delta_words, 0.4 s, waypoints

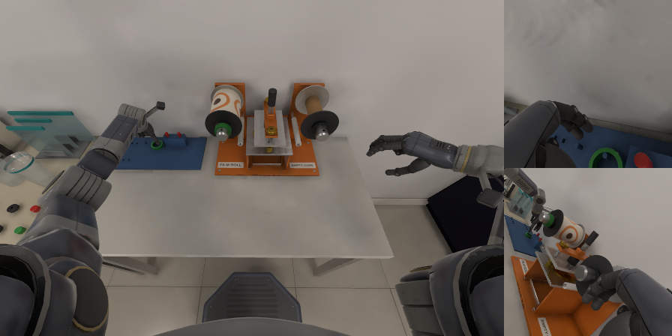R 353 409 313, -36 88 30, -67 -47 57, 60, tips 15 9 124, 24 84 125, 6 84 125, -10 40 66, -22 39 60. L -440 604 598, 7 99 8, 70 0 -71, 70, tips 15 -4 124, 24 -89 125, 6 -89 125, -10 -40 66, -21 -39 59. Base. Head 0 54. Camera 670, 0 81 58, 100 0 0

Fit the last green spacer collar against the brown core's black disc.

R right 0 tipaway 0t500500500i500500500m500500500r500500499l500500500 L down 34 near 1 tipaway 0 close 18t500490500i500509500m500509500r500500500l501499500 B500500500
